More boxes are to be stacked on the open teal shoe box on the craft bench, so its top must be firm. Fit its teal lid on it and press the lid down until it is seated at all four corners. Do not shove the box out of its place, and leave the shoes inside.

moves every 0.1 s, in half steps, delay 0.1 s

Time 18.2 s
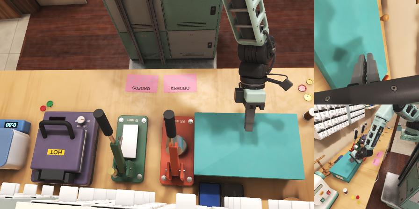C569 R542692293495570428495428431000e505582366

R498514460530500497500
R497532474518500499500
R500544491509498500500
R502540499
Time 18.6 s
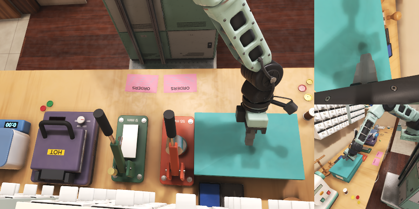C569 R542697286496582442494442419000e499588356

R500528500
R499512503
hold
hold
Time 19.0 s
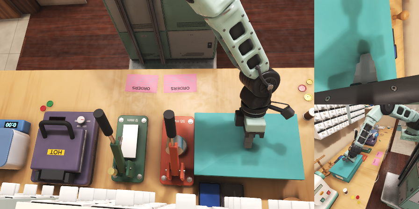C569 R542701285496582442494442419000e500590356

R498496505500500500510
R498478508500500500536
R501450518
R502430529500500500540
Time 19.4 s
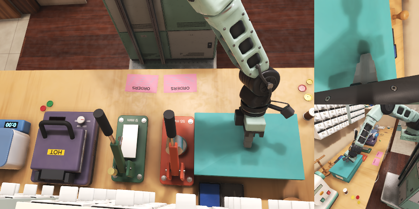C569 R542698286496582442494442419006e499586357

R504422545501500502540
R504426557501500502540
R504430562500500500536
R504438557500500500530
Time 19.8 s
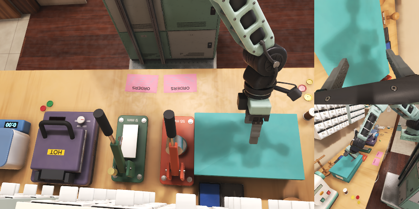C569 R543683296496582443495442418094e496571365

R504450545
R501466531
R499482514e490488503
hold
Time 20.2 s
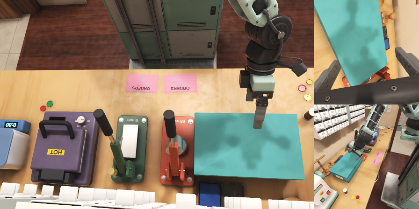C569 R543674304496582443495442418110e494565370

hold
hold
hold
hold
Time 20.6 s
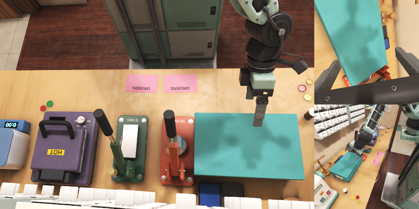C569 R543674304496582443495443418110e494565369

hold
hold
hold
hold
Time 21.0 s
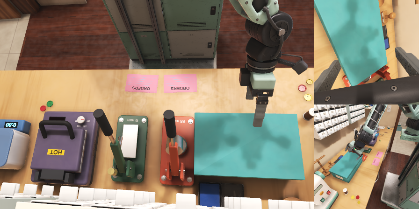C569 R543674304496582443495443418110e494565369

hold
hold
hold
hold
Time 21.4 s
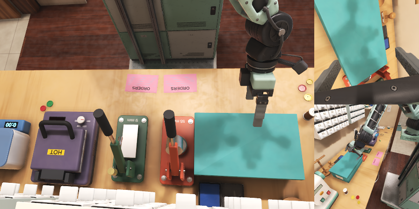C569 R543674304496582443495443418110e494565369

done
